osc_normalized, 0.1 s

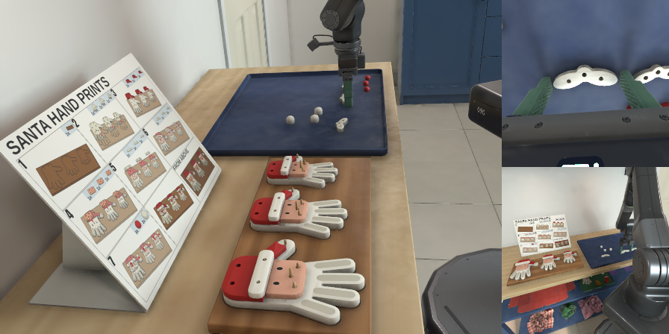R 356 -380 17, 0 0 -100, -34 -94 0, 90. Base. Camera 837 841 497, -14 -88 -46, -97 21 -10

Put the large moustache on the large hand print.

[0.000, 0.000, 0.000, 0.000, 0.000, 0.000, -0.56, 0.000, 0.000, 0.000]
